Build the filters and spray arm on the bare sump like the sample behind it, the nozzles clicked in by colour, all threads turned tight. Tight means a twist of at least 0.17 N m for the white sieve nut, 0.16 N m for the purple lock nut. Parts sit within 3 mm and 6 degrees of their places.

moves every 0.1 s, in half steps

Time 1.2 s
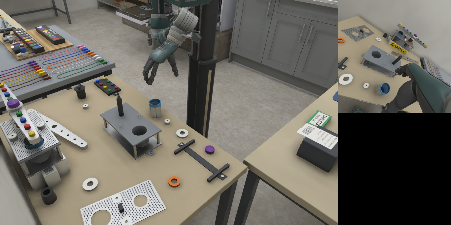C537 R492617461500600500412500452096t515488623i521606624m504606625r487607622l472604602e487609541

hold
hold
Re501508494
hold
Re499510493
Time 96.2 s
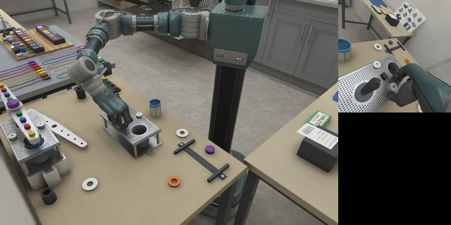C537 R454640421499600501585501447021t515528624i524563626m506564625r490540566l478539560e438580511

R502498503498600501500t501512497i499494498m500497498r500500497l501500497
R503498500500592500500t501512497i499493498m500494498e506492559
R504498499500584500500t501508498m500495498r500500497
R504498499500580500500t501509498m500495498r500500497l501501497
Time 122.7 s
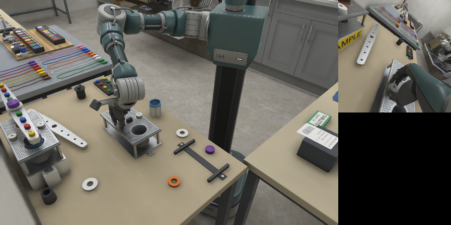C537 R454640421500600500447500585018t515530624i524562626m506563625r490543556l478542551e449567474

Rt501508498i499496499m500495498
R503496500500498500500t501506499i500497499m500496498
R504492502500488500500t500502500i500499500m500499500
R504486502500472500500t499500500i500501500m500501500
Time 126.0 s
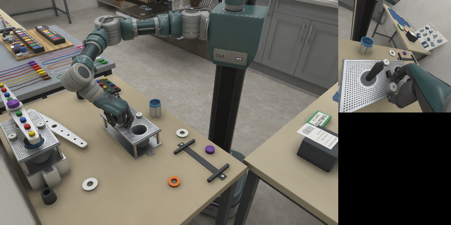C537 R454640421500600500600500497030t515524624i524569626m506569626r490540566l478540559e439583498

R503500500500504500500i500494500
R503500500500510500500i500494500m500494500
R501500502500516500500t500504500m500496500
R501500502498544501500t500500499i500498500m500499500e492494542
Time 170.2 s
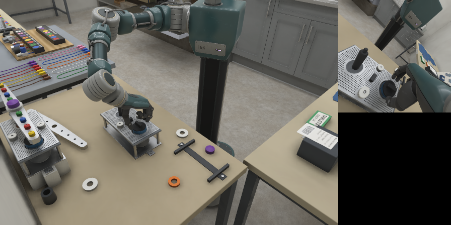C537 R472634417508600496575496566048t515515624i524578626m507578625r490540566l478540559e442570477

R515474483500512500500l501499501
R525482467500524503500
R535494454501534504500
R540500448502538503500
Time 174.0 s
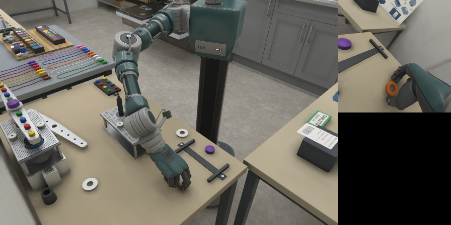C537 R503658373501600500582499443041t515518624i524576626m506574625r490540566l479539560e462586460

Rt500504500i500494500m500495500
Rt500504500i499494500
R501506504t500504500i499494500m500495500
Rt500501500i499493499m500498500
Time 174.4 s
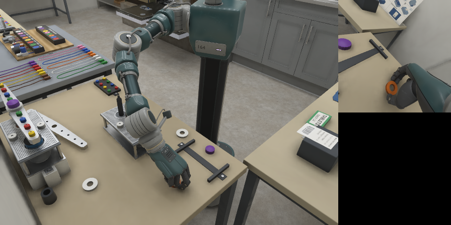C537 R503658373501600500582499443034t515521624i524572626m506569625r490540566l479539560e462586460

Rt500499500i500493499m500501500
Ri500493500m500501500
Rt500504500i500498500m500498500
Rt501509499i499498499m500496499r500500497l500500498
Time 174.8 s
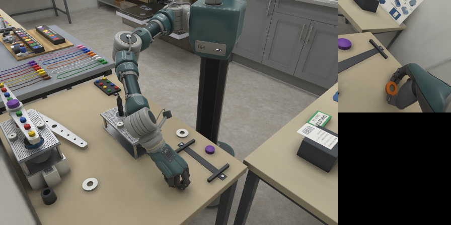C537 R503658373500600500582499443033t515520625i524568626m506569625r490540566l479539560e462586460

hold
Ri499496499m500496499r500500497l501500497
Rr500500497l501501497
Rr500500497
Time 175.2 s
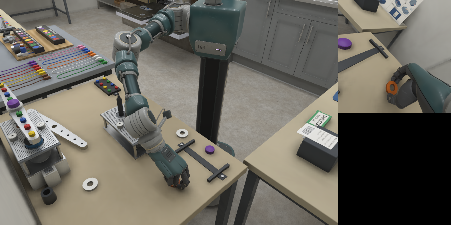C537 R503658373500600500582500443032t515522624i524569625m506569625r490540562l479539556e462586460

Rr500500497l500500498
R501502504r500501498l500500498
R501484504
R501460504500496500500
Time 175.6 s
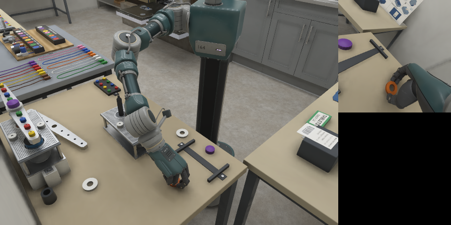C537 R503656373500600500582500443032t515522625i524569625m507568625r490541560l479540554e461586460

R499428506500488500500r500501499l500501499e496462501
R496408511500482500500e497450502
R489396519500478500500
R481398531500478500500
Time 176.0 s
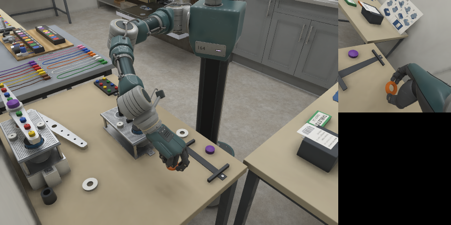C537 R501638376500600500589500455032t515522625i524569625m507568625r490541559l479541553e459576462

R470406542500478500500
R461418554501476502500
R453432566501476502500e455466543
R447444575502478499500e449470551
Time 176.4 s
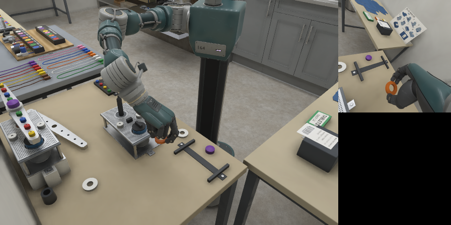C537 R492621388499600499595501470032t515522625i524569625m507568625r490541559l479541553e450568469

R442462582502478499500e445482559
R439474584502476499500e448494560
R438486585500476500500e449502561
R437494588503478500500e453502563
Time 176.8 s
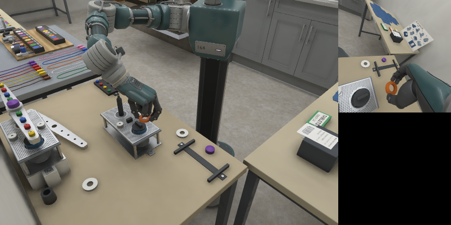C537 R478616405500600499599500486032t515522625i524569625m507568625r490541559l479541553e439565483

R437498588503478500500e457504565
R437500588502476499500e460508565
R437500588500476500500e463512566
R437500588501476502500e469508563
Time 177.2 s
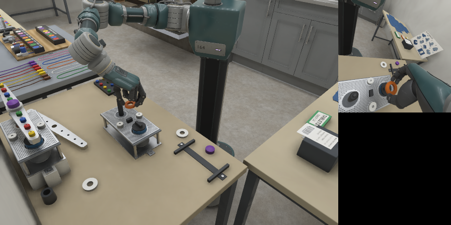C537 R465616423500600499600500503032t515522625i524569625m507568625r490541559l479541553e430566497

R439500584501478502500e473508562
R443500579503480500500e478508559
R456504563502484499500e484510544
R471506544502488499500
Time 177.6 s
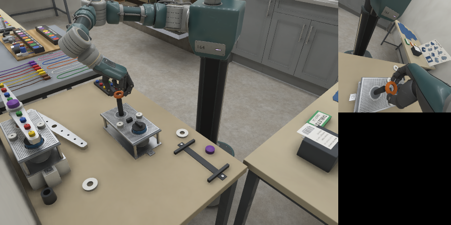C537 R453617438500600499599500516032t515522625i524569625m507568625r490541559l479541553e425567510

R487504523
R496500508501498502500
hold
hold
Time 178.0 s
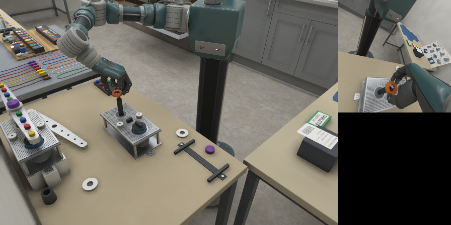C537 R452617440500600500598500518032t515522625i524569625m507568625r490541559l479541553e424568512

R507510499498500504500
R510520500498500507500t499508498r499501499
R508528501498500507500
R506528501
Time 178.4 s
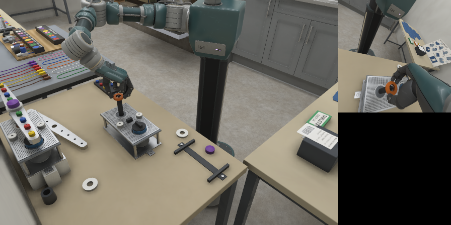C537 R453622439496600498598504518032t514522624i524569625m507569625r490542558l478541553e424569512

R503530500
R503532500
R501544502e499514498
R503556500e499518496
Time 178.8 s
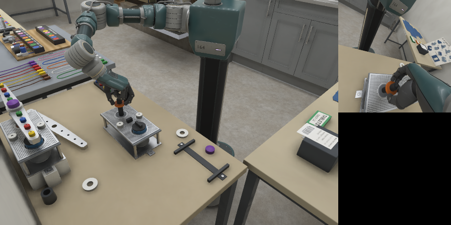C537 R453630439496600498598504518032t514522624i524569626m507569625r490542558l478541553e424572512

R503556500e499520496
R503550500t501507499e501516494
R501536502
R503522500
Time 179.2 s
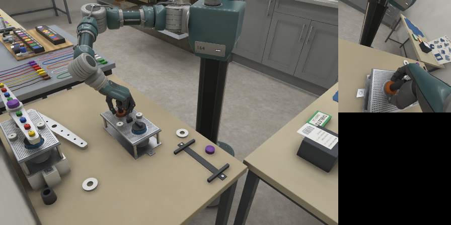C537 R453639439496600498598504518032t515522624i524569626m507569625r490542558l478541553e424575511

hold
hold
hold
Rt500504500i500498500m500498500
Rt499500500i500499500m500499500
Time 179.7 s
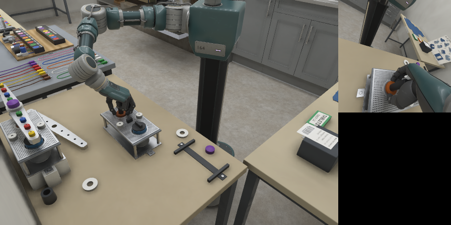C537 R453640439496600498598504518032t515521624i524569626m507569626r490542558l478541553e424575510

Rt500499500i500501500m500501500
Rt500498500i500502500m500502500
Rt500498500i500503500m500503500
Rt500497500i500504500m500504500
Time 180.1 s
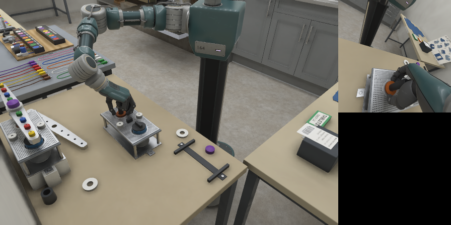C537 R453640439496600498598504518036t514519624i524570625m507571626r490542558l478541553e424575510

Rt500494500i500510500m500510500r500499502l500500502
Rt501496500i500511500m500510500r500499505
Ri500510500m500509500r500500504l501498503
Rm500506499r500500503l501498503
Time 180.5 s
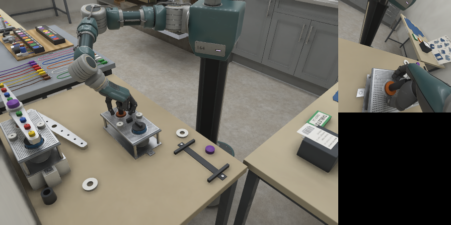C537 R453640439496600498598504518050t515515624i524581625m507580625r490541562l479540556e424575510

Rr500500502l501499504
Rm500501500r500500502l500500503
R504488502i500500499m500497501r500500502
R504466502m500496501l500500501
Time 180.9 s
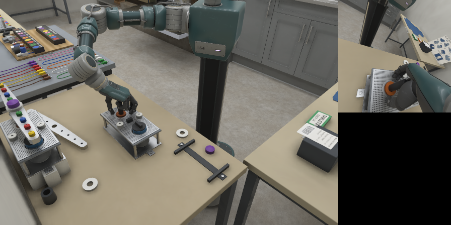C537 R453638439496600498598504518052t515515624i524582625m507581625r490541565l478539559e424575511

R503436500i500497500m500496500r500499501
R501414502i500497501r500499501
R503410500e502468503
R503424500e503472500
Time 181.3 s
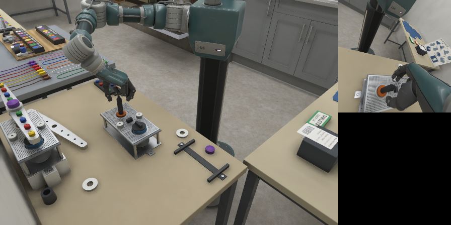C537 R453622439496600498598504518049t515515624i524579626m507579625r490540566l478539559e424570512

R503450500e503480498
R501478502
hold
hold
hold
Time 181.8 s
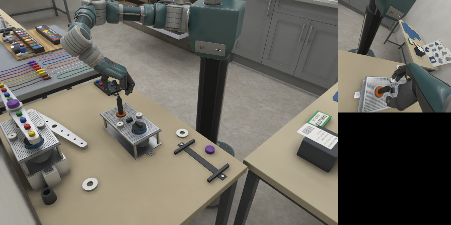C537 R453617439496600498598504518049t515515624i524579626m507579625r490540566l478539559e424567512

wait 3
R503502500
hold
hold
R504498502
